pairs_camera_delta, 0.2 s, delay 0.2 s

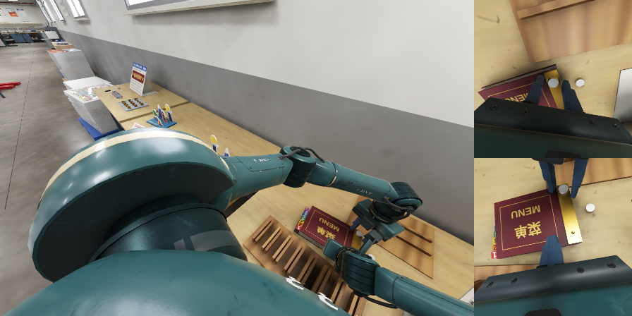R 332 299 508, 38 31 87, 78 40 -48, 0. L 428 260 549, 0 76 65, 35 61 -72, 36. Base. Head 59 40. Camera 601, 0 -76 -64

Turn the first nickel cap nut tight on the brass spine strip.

R: position x=+0 y=+2 z=+2 rotation rx=-0.1 ry=-0.1 rz=+0.1 | L: position x=+0 y=+0 z=+1 rotation rx=-0.4 ry=-40.1 rz=-34.1 | base forward=+0 left=+0 turn_left=+0.0 | head pan=-0.1 tilt=+0.0
